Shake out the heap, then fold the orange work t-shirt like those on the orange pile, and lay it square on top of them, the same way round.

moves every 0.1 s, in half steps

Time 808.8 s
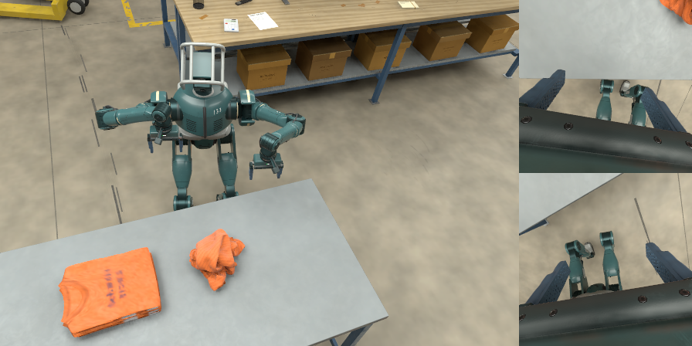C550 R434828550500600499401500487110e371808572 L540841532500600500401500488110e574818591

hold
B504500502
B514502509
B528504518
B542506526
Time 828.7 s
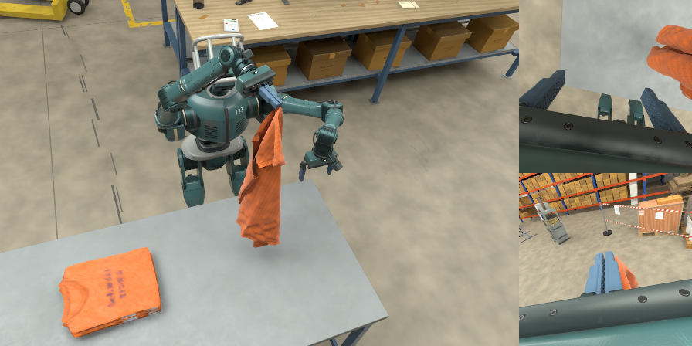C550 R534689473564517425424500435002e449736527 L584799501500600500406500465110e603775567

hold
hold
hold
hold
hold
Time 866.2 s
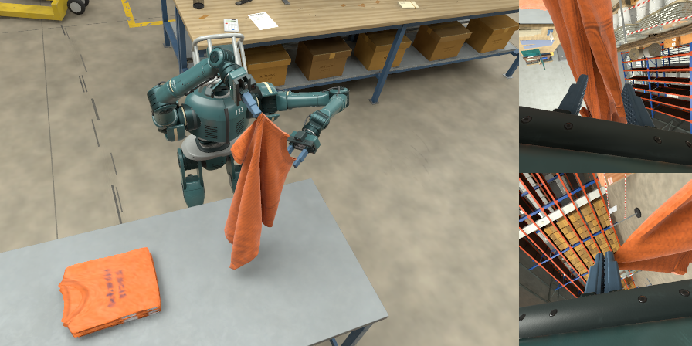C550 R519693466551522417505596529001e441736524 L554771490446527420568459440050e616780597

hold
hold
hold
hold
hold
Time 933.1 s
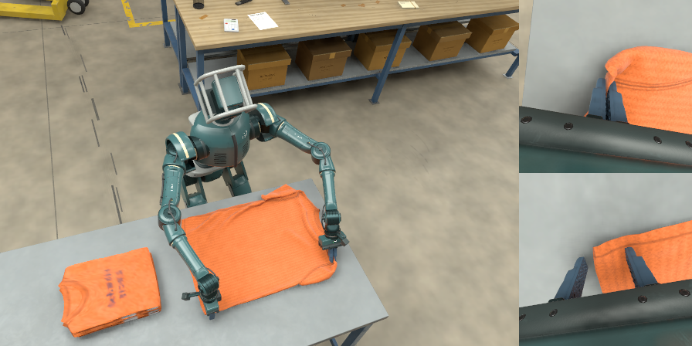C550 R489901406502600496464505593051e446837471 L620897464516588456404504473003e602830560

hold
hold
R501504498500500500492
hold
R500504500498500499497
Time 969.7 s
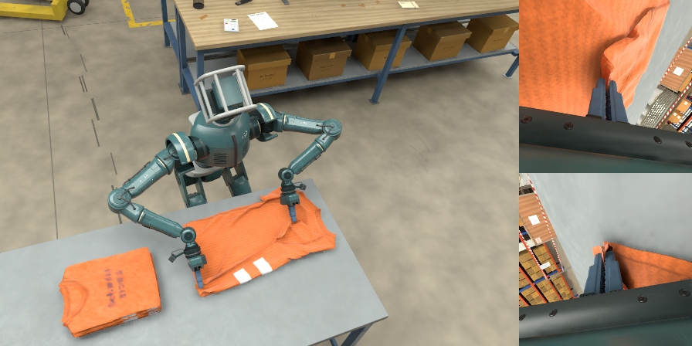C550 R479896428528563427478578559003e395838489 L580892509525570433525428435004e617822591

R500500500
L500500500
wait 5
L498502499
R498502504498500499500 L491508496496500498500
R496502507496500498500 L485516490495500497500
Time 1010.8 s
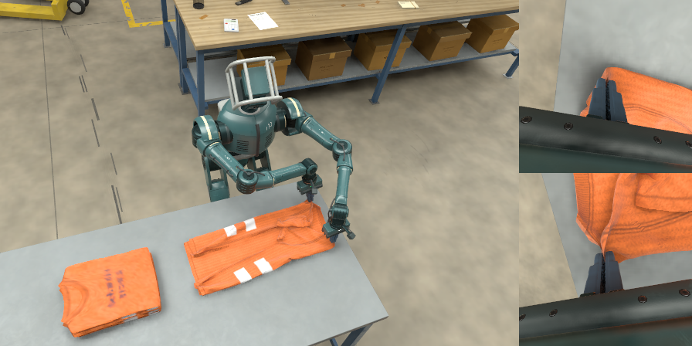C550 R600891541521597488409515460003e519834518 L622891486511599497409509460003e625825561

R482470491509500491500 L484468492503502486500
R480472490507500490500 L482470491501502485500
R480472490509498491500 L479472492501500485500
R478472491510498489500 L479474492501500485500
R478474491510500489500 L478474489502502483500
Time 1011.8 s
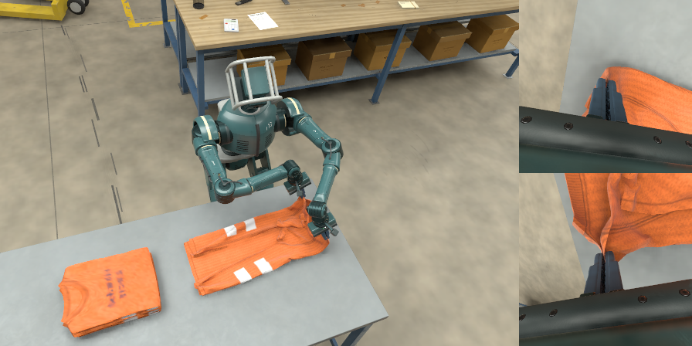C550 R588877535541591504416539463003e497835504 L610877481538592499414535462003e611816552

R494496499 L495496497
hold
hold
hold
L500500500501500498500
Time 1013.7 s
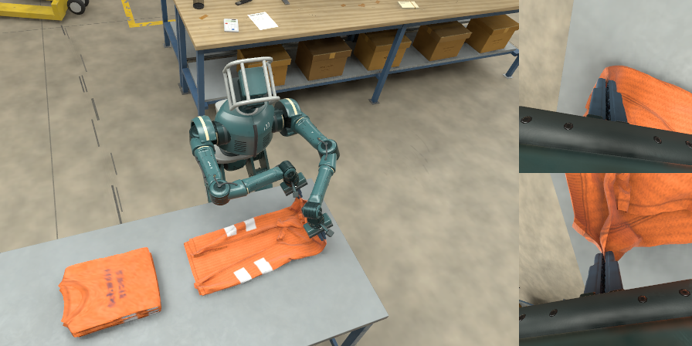C550 R585876534541591505416540463003e492835502 L607877480540592500415537463003e606816551

B500491500
B500491500
B500490500
B500488500
B500487500
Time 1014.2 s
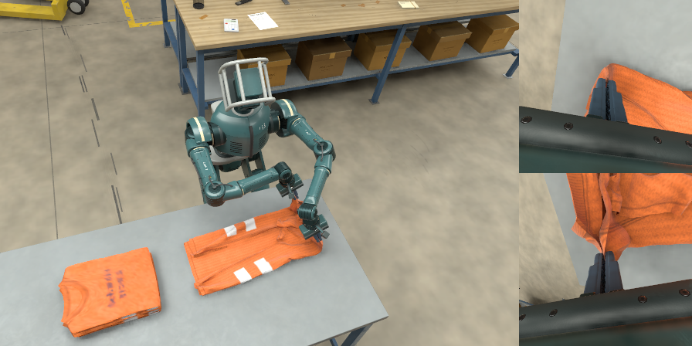C550 R579876532541591505416540463003e488835500 L602877477540592499415537463003e601816549

B501487500
B501487500
B500486500
B500485500
B500484500
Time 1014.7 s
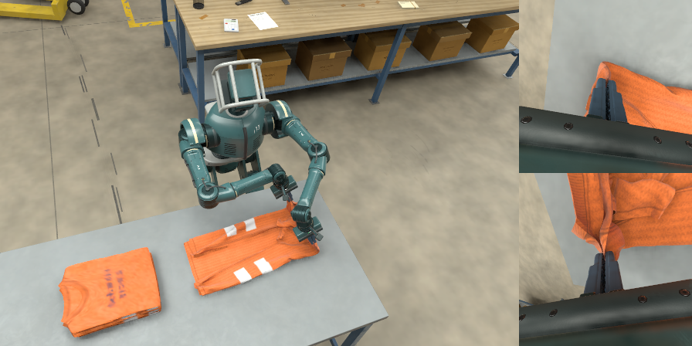C550 R573876529541591505416540463003e481835498 L595877475540592500415537463003e595816546

B500484500
B500483500
R500500500 B501483500
B501483500
B500483500
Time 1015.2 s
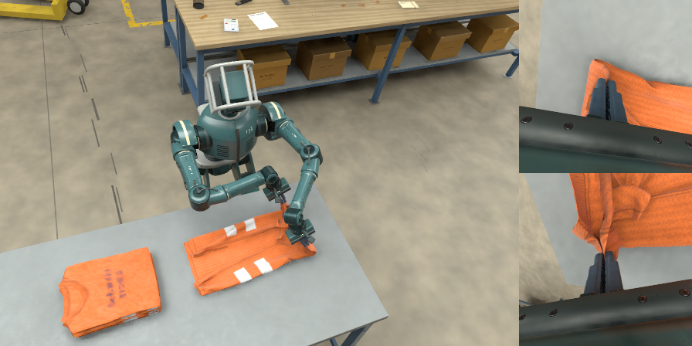C550 R565876526541591505416540463003e473835494 L588877471540592499415537463003e587816542

B500482500
B500482500
B500482500
B500482500
B501482500
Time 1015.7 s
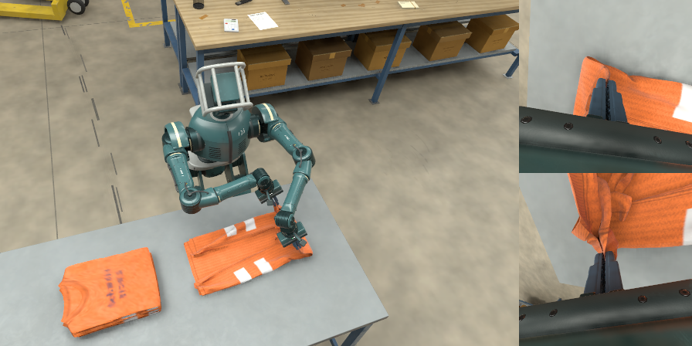C550 R557877522541591505416540463003e464835490 L579877468540592500415537463003e578816539

B501482500
B500483500
B500483500
B500483500
B500483500
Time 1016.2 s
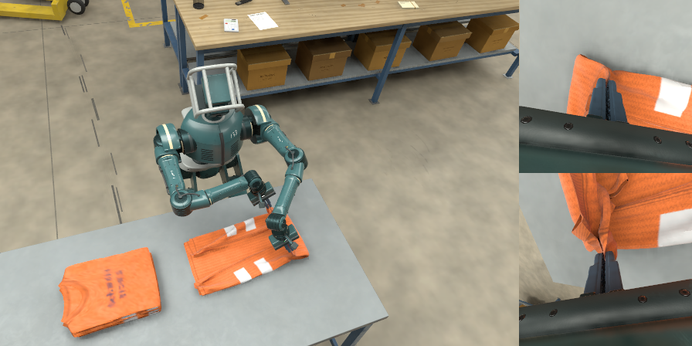C550 R548877518541591505416540463003e456835487 L570877464540592499415537463003e570816535

B500484500
B501484500
B501484500
B500485500
B500486500
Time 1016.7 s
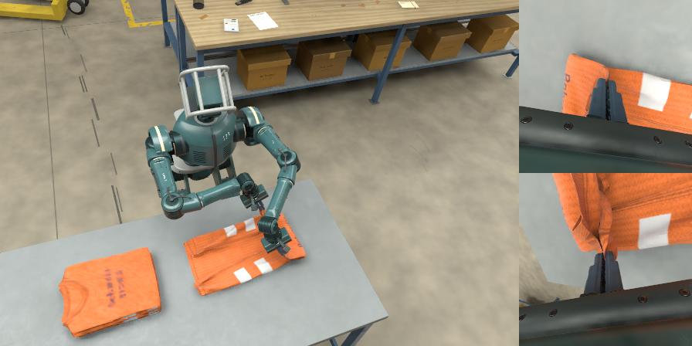C550 R541877515541591505416540463003e448835483 L563877460540592500415537463003e562816531

B500486500
B500487500
B500488500
B500489500
B500489500
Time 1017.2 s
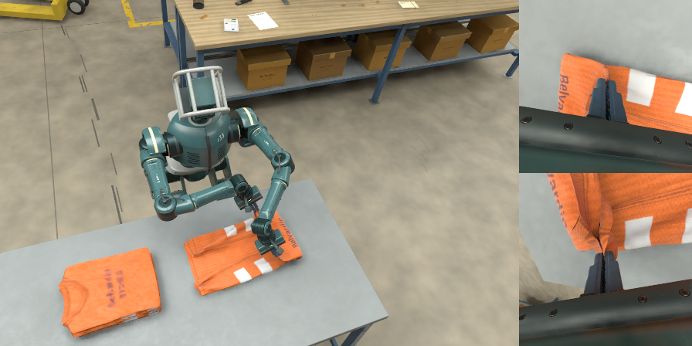C550 R534877512541591505416540463003e442835481 L556877458540592500415537463003e556816529

B500490500
B501491500
B501492500
B500493500
B500493500
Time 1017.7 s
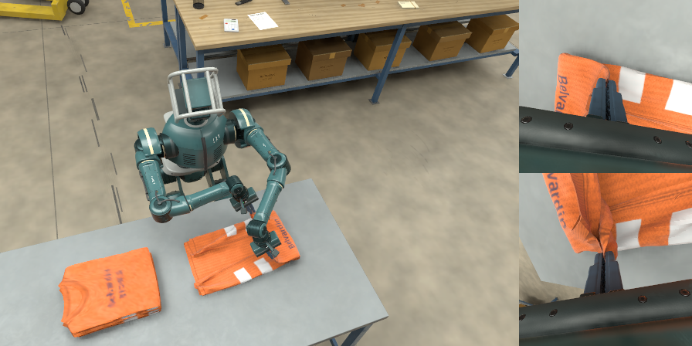C550 R530877510541591505416540463003e438835479 L552877456540592500415537463003e552816527

B500494500
B500496500
B500497500
hold
hold
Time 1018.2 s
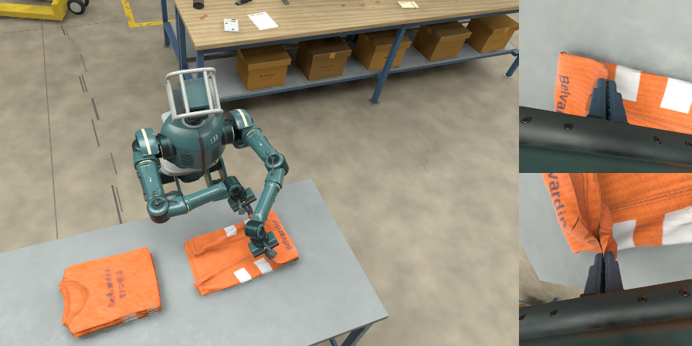C550 R528877510541591505416540463003e436835478 L550877455540592499415537463003e550816526

hold
hold
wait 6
B500499500
B500498500
B500497500
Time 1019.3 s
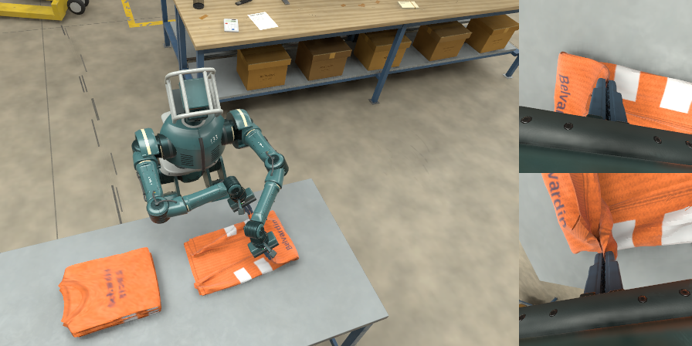C550 R527877509541591505416540463003e435835478 L549877455540592500415537463003e549816526

B500496500
B500495500
B500494500
B500494500
B501493500
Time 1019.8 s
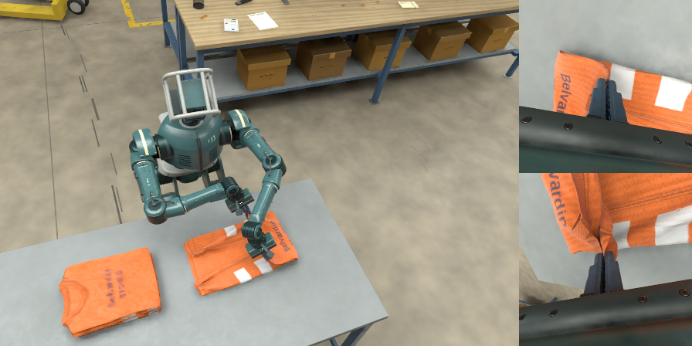C550 R525877508541591505416540463003e433835477 L547877454540592500415537463003e547816525

B501491500
B500490500
B500490500
B500489500
B501488500
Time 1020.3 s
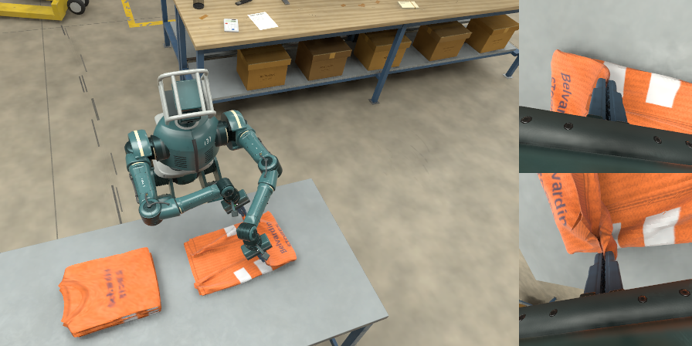C550 R521876507541591505416540463003e428835475 L543877452540592499415537463003e542816523

B501487500
B500487500
B500486500
B500486500
B501485500
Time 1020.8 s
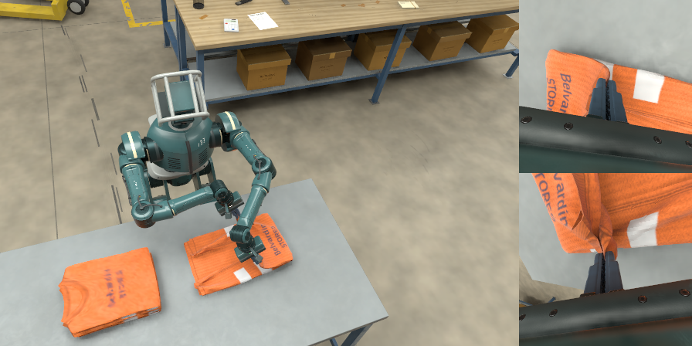C550 R514877503541591505416540463003e422835472 L536877449540592499415537463003e536816520

B501484500
B501484500
B500483500
B500483501
B500483501
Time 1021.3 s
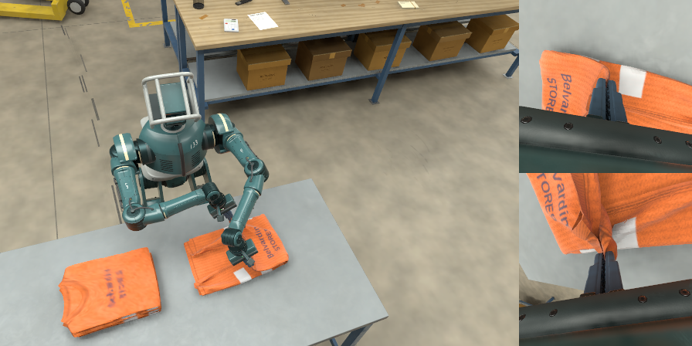C550 R507877500541591505416540463003e414835468 L529877446540592500415537463003e528816517

B501483500
B501482500
B501482500
B500482500
B500482500
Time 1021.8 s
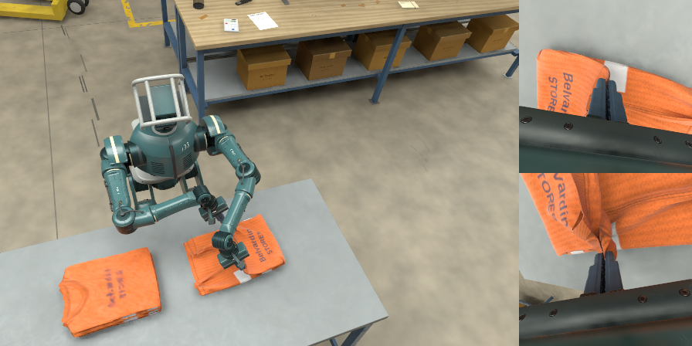C550 R498877496541591505416540463003e406835464 L520877442540592500415537462003e519816513

B501482500
B501482500
B501483500
B500483500
B500483500
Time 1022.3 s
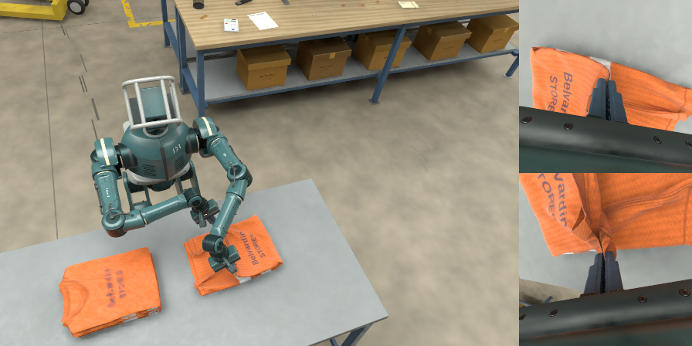C550 R489877492541591505416540463003e397835461 L511877438540592500415537462003e511816509

B501483500
B501483500
B501484500
B500484500
B500485500
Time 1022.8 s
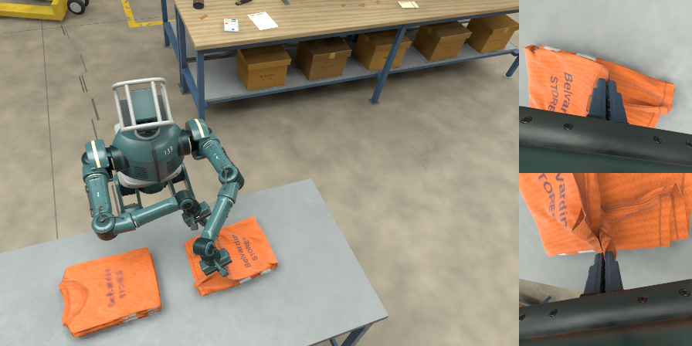C550 R482877489541591505416540463003e389835457 L504877435540592500415537462003e503816505

B500485500
B501486500
B501487500
B501488500
B500488501
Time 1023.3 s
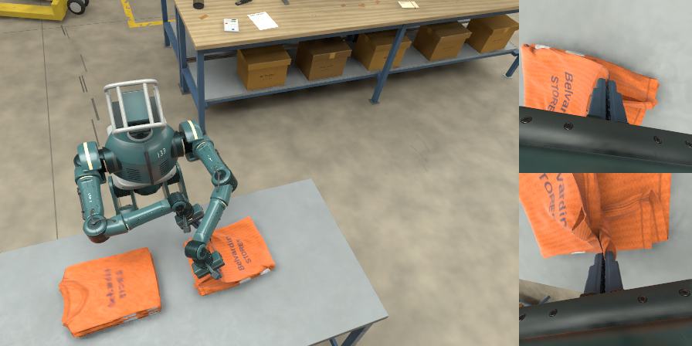C550 R475877486541591505416540463003e383835454 L497877431540592500415537462003e497816502

B500489501
B500490500
B500491499
B500491500
B500492500
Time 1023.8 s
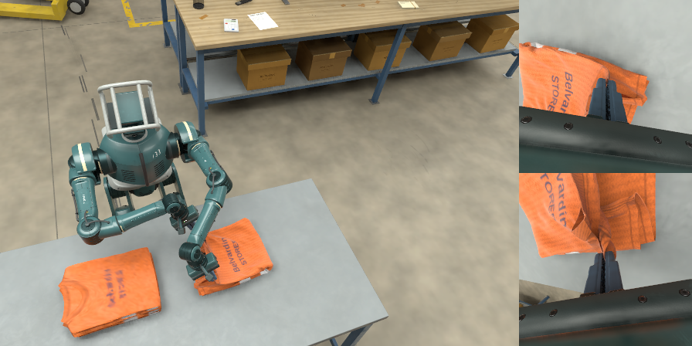C550 R470877484541591505416540463003e378835452 L492877429540592500415537462003e492816500

B501493500
B501495500
B500496500
B500497500
B500497500
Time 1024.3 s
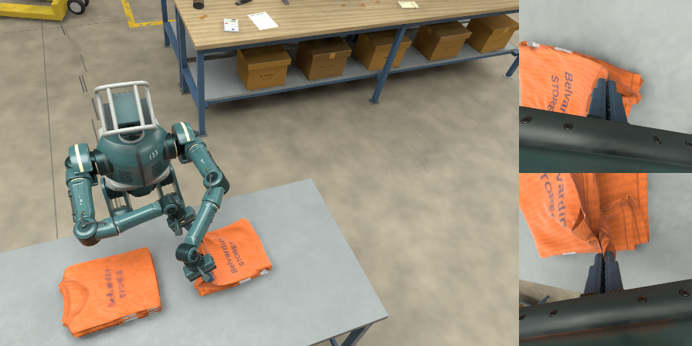C550 R467877482541591505416540463003e375835451 L490877428540592500415537462003e489816499

hold
hold
hold
hold
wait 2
R498502499 L498502499
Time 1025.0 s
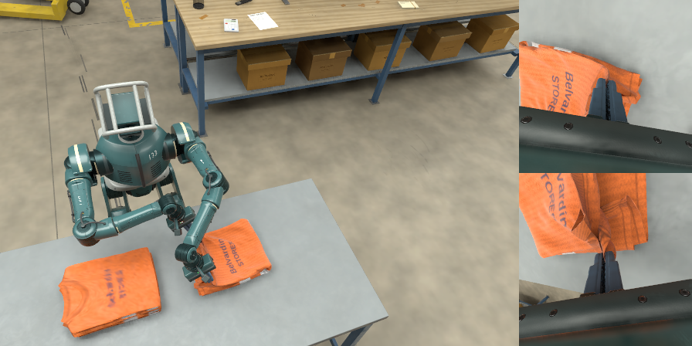C550 R467877482541591505416540463003e375835451 L489877428540592500415537462003e489816499

R490510497501500498500 L492508498499500497500
R481518498503500495500 L485518495501502494500
R478522496505500494500 L479522492502502492500
R478524496504500495500 L479524492500502491500
R479526497504500495500 L481524493499502493500
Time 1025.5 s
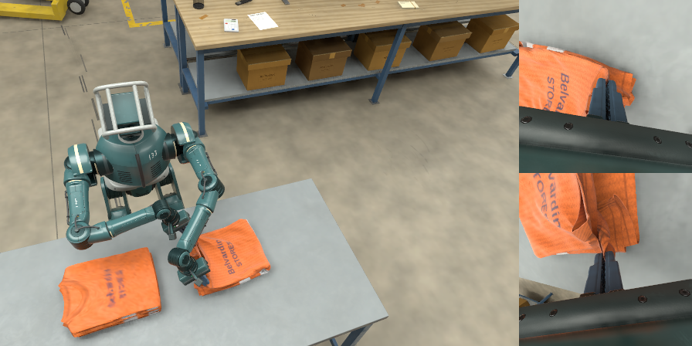C550 R462882481545589507418544464003e369839449 L485882426545589499417542463003e485818497

R479526497503500495500 L483524494499502493500
R480526495503500495500 L483526494501500494500
R479526497504498495500 L483526494502500492500
R481528498504498495500 L482526496502502492500
R482528496 L482528496499502493500
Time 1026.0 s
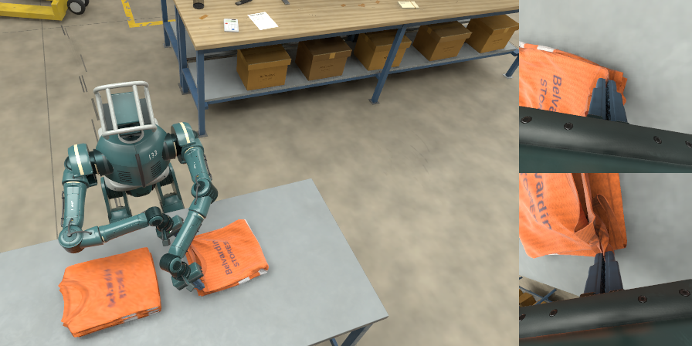C550 R458888480548587510420549465003e361844448 L481888425550587500419547464003e478823494

R482528496504500497500 L485530495499502493500
R484528497504498495500 L485528495501500494500
R484530497504498495500 L485528495501500494500
R486528497504498495500 L487526496501502494500
R490518497 L492518498
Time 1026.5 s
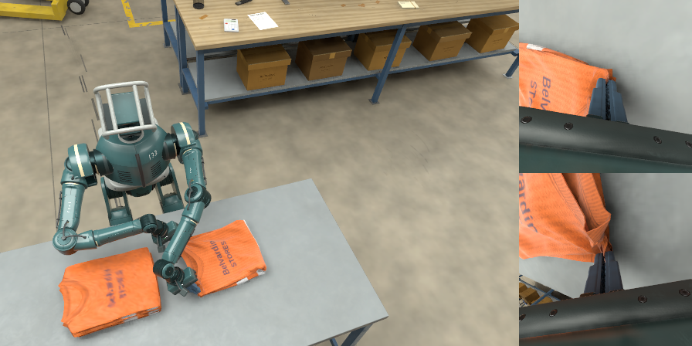C550 R453896479552585514423553465003e354850448 L477896424556583500422552466003e472829491

hold
hold
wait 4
R494500499499500502500 L493502496499500502500
R487502498497500505500 L486502493498500504500
R484502497497502505500 L480502490497500505500
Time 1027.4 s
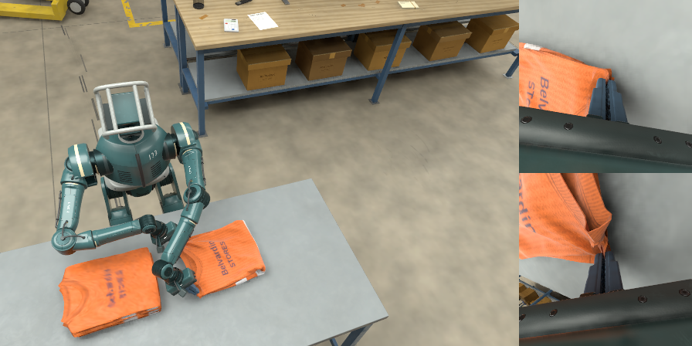C550 R452896479550585513422551465003e352850448 L475896423555584499421551465003e470830491

R486502497497500505500 L482502491
R490500497 L489502495499500502500
R496500500501500503500 L496502498499500502500
hold
hold
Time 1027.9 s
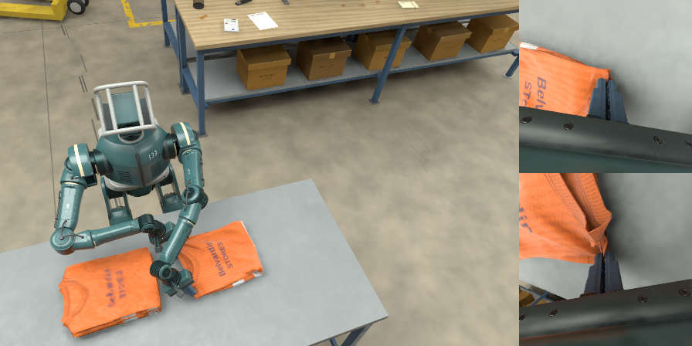C550 R450897478548587513420549465003e352849448 L473897422553585498420549465003e469830491

R500500500500500500517 L501500498500500500517
hold
hold
hold
hold
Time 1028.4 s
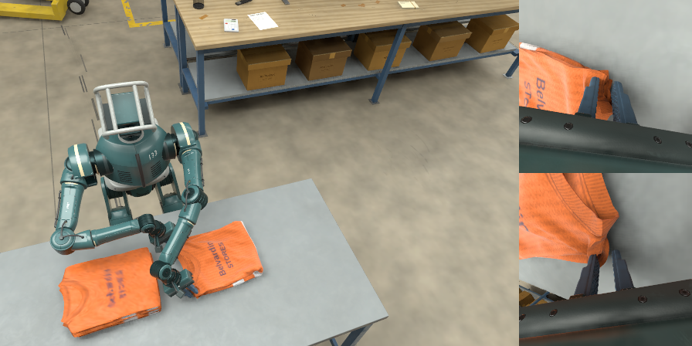C550 R450897479548587513420549465020e352849448 L473897422553585498420549465020e469830491

hold
R493476496499506506540 L492476498496494507530
R484454492500512513500 L484454497492486516500
R487452494503520517500 L488450497489478517500
R496466498506526516500 L498464499490472515500
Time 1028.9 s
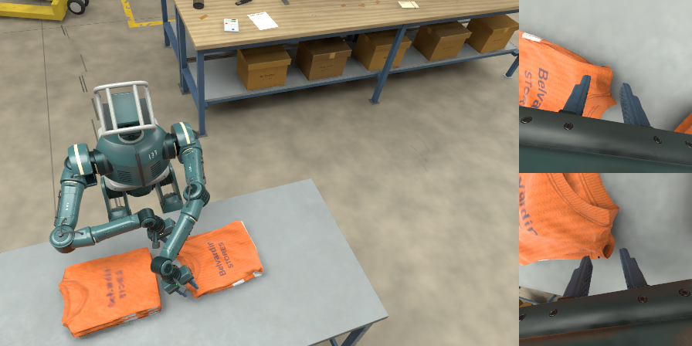C550 R447889478541591509413542475044e353844447 L471889421544590499421539453047e471826491

R504474500507530512500 L504474502491470514500
R508474502507532512500 L509474504490470511500
R510476503509532513500 L512476503490470511500
R513478504507530512500 L513478504490470511500
R513482504507530512500 L516482503490468511500
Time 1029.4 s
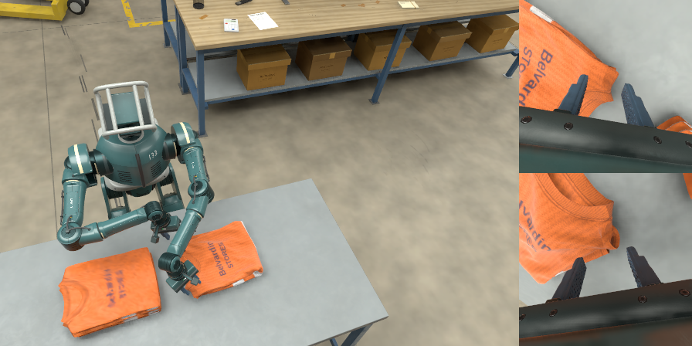C550 R449883478533594506406533501060e361839447 L473883422536593501432527432050e475823493

R515484505507530512500 L518484504489470513500
R515488505507530512500 L518488504489470513500
R515490505507530512500 L517490506490470511500
R514492507507530512500 L517492506490470511500
R514494507507530512510 L518494504490470511504
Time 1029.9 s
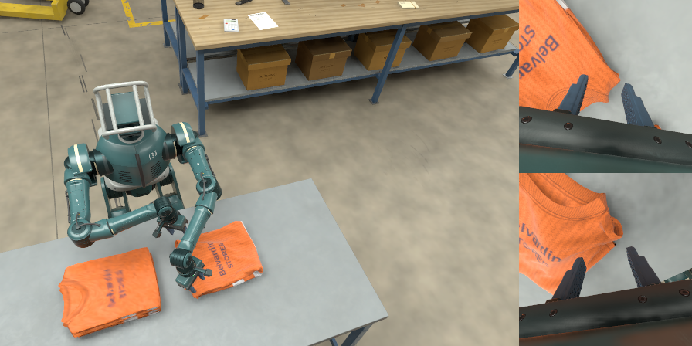C550 R454880480522597504407520532060e371835449 L478880424524597500454512412050e483821495

R515498505505530512500 L518498504490468511500
R513500504504530511500 L515500505493468510500
R513502504500530509500 L515502505496468509500
R513502504500528509500 L515502505498468508500
R514500503501528507500 L517502506498466508500
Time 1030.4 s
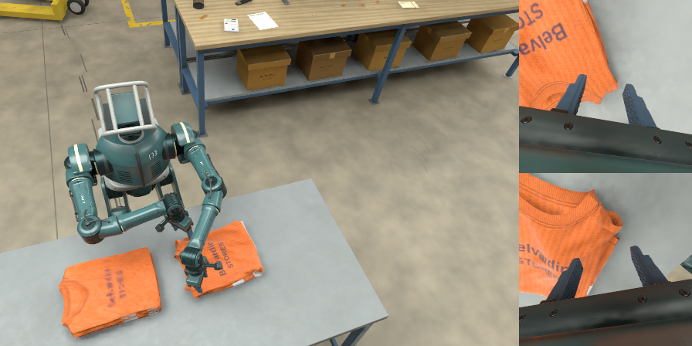C550 R457880481515599502416511554070e379833452 L482880425517599501478505403054e487821497

R514500503501528507500 L517502506498466508500
R515502505500530509500 L517502506496468507500
R515504505500530509500 L517504506496468507500
R515506505501528507500 L519506507496468509500
R515506505501528507500 L517506506496466509500
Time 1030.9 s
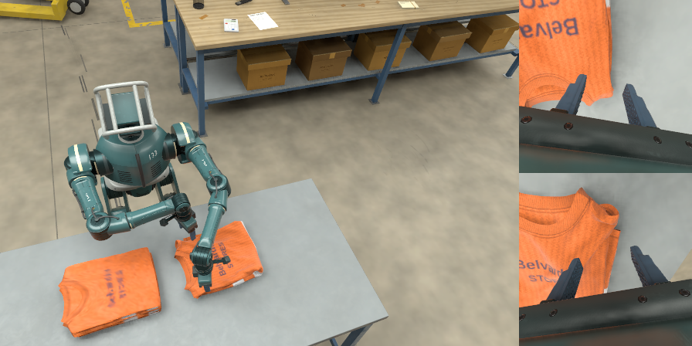C550 R461881482507600500435505576070e386832456 L487881427508600502511501401054e492822500

R517508506500528509500 L517506506496466507500
R517508506500528509500 L518508504498468508500
R515510505501528507500 L520512505497468510500
R515512505499528506500 L520512505496470507500
R511510505500518504500 L511508505498480504500
